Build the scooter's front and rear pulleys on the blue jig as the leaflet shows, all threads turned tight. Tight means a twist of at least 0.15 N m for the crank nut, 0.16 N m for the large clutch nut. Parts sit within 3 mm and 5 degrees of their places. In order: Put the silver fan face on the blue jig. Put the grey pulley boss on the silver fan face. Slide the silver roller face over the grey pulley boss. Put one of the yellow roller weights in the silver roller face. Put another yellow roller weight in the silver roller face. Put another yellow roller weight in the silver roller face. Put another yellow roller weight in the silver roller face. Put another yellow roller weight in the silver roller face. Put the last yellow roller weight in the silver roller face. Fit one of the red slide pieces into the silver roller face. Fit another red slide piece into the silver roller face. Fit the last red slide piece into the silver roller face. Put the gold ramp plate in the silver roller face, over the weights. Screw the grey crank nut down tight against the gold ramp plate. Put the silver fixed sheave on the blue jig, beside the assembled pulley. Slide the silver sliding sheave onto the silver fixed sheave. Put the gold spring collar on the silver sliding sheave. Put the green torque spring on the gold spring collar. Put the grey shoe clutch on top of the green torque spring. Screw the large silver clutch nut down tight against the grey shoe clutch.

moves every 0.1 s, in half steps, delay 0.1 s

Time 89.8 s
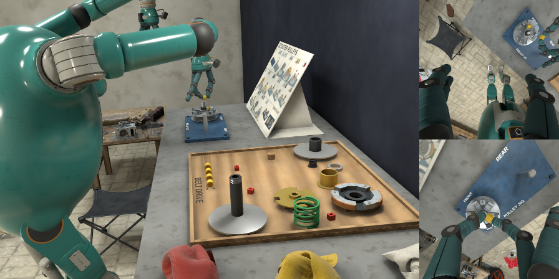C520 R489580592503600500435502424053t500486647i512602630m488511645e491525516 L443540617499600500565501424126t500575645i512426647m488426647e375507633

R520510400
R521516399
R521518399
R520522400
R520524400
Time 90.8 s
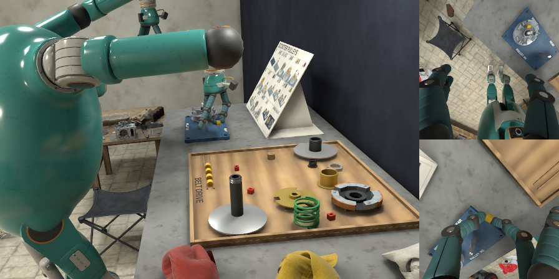C520 R501591534503600501435502424053t500486647i512602630m488511645e503525457 L443540617499600500565501424126t500575645i512426647m488426647e375507633

R520524400e475476407
R520524403
R519528410
R512534437
R506536467
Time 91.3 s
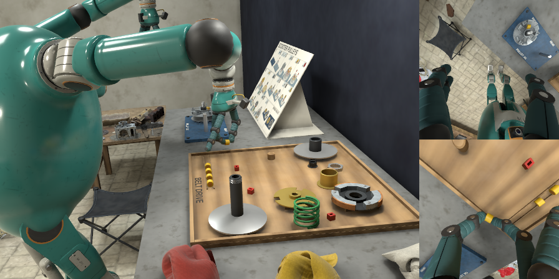C520 R506597510503600501435502424053t500486647i512602630m488511645e496520437 L443540617499600500565501424126t500575645i512426647m488426647e375507633

R503530489
R501522499
R500512500
hold
hold
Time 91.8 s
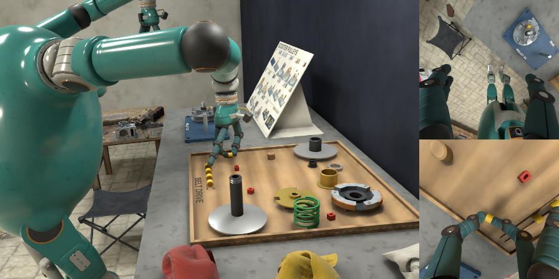C520 R506604506502600501435502424053t500486647i512602630m488511645e495522435 L443540617499600500565501424126t500575645i512426647m488426647e375507633

Rt500498499m500502499
hold
hold
Rt500497500m500502499
Rt500499500m500504501
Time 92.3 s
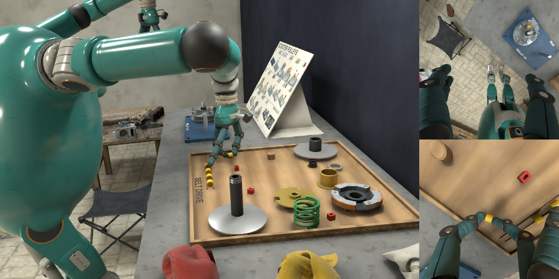C520 R506604506502600501435502424056t500484646i512602630m488512644e495522435 L443540617499600500565501424126t500575645i512426647m488426647e375507633

hold
Rt500501500m500501501
Rt500502500m500500501
hold
Rm500500501
Rm500501501
hold
R500498500
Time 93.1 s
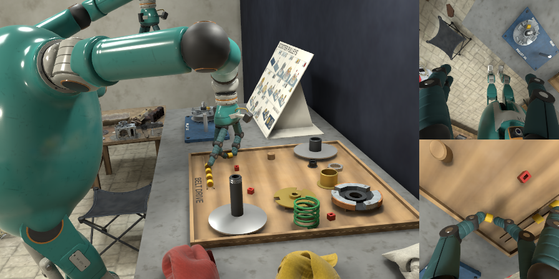C520 R506604506502600501435502424057t500485646i512602630m488516646e495522435 L443540617499600500565501424126t500575645i512426647m488426647e375507633

R500482500
R500466500500504500500
R500466500500516503500
R500478500499524504500
R501496499499518504500
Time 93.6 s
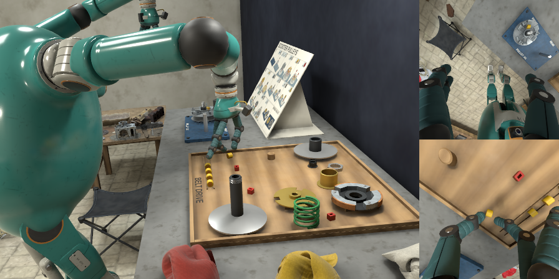C520 R506599506502600501431502427057t500484646i512602630m488516646e494519434 L443540617499600500565501424126t500575645i512426647m488426647e375507633

R501510499500508503500
R500510500499504501500
R500504500
hold
hold
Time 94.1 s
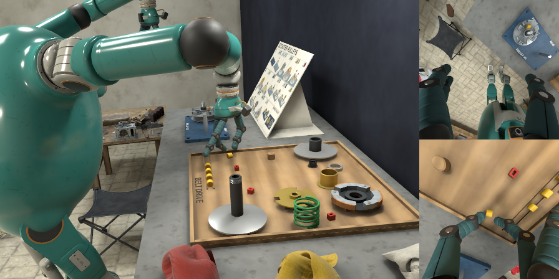C520 R506599506500600499425499434057t500484646i512602630m488516646e495520435 L443540617499600500565501424126t500575645i512426647m488426647e375507633

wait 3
R501506501500488500500
R501512501500476500500
R501514501500472500500
R501514501501474499500
R500512500501484499500
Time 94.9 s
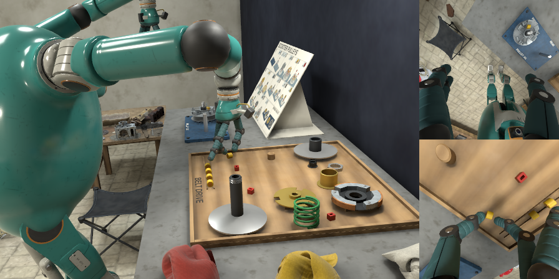C520 R507602506500600500437499422057t500484646i512602630m488516646e495521435 L443540617499600500565501424126t500575645i512426647m488426647e375507633

R500512500
R500510500
R499506499
hold
hold
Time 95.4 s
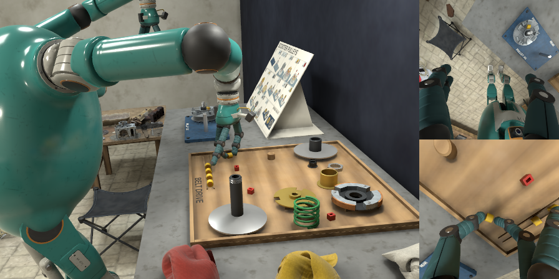C520 R507604506500600500441500419057t500484646i512602630m488516646e495522435 L443540617499600500565501424126t500575645i512426647m488426647e375507633

R500500500
hold
Rt500505498m500498500
Rm500496499
Rt500505499
Rt500504500m500496499
Rm500495499
Rt500504499m500495498
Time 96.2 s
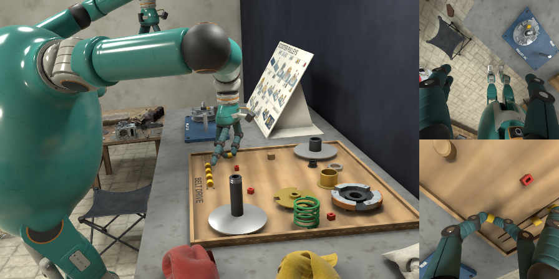C520 R507604506500600500441500420052t500489645i512602630m488514646e495522435 L443540617499600500565501424126t500575645i512426647m488426647e375507633

Rt500506498
Rt500507497
hold
Rt500507497
hold
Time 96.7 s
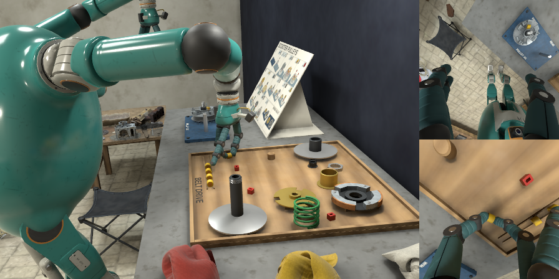C520 R507604506500600500441500420050t500491645i512602630m488515646e495522435 L443540617499600500565501424126t500575645i512426647m488426647e375507633

hold
R499480504
R498458514499500501500
R493454543500502503500e512490531
R487462575500504503500
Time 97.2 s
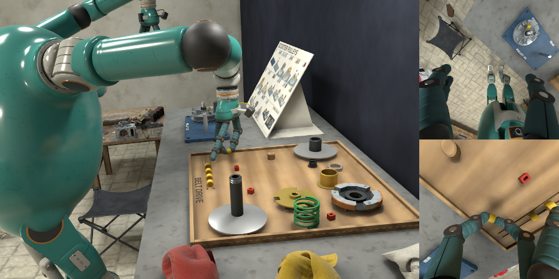C520 R506600507500600500441500420049t500492644i512602630m488516646e495521436 L443540617499600500565501424126t500575645i512426647m488426647e375507633

R481472595499504501500
R479480604497506503500
R479476607500506503500
R479474607501504501500
R479472604500504500500
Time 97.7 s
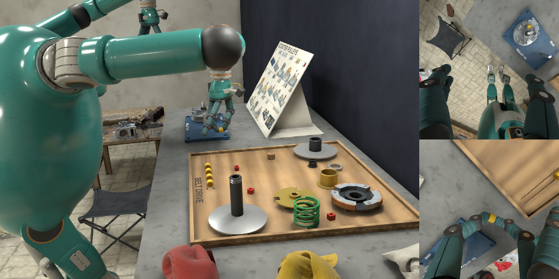C520 R501591533497600499437497422049t500492644i512602630m488516646e503525458 L444540617499600500565501424126t500575645i512426647m488426647e375507633

R480470602499506501500
R480472602500506503500
R479474604500506503500
R477480605
R479488607500504500500
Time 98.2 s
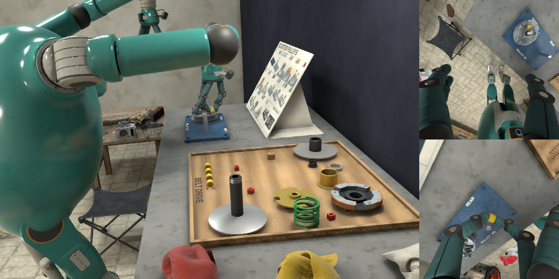C520 R496584561495600498433495426049t500492644i512602630m488516646e502526488 L443540617499600500565501424126t500575645i512426647m488426647e375507633

R480494605500506500500
R480500605501506501500
R483512594501504501500
R485522577500504500500
R494534544
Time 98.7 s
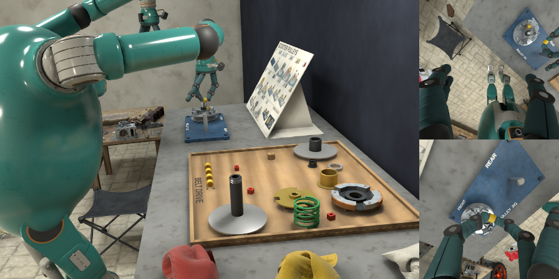C520 R490583590494600497430494429049t500492644i512602630m488516646e490527516 L443540617499600500565501424126t500575645i512426647m488426647e375507633

R499542516
R501538501
R501524499
R500512500
hold
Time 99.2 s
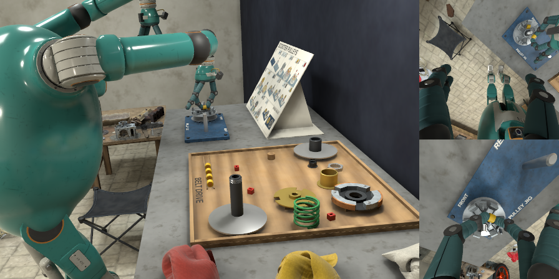C520 R489592596494600498429494430049t500492644i512602630m488516646e486531523 L444540617499600500565501424126t500575645i512426647m488426647e375507633

hold
hold
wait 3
R501506501500500506500
R504512501499500510500
R503514500
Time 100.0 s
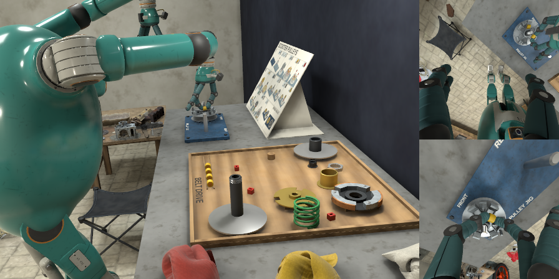C520 R489593596492600498429493429049t500492644i512602630m488516646e486532523 L443540617499600500565501424126t500575645i512426647m488426647e375507633

R503512500499498501500
hold
R500504500500500500500
Rt500504499
hold
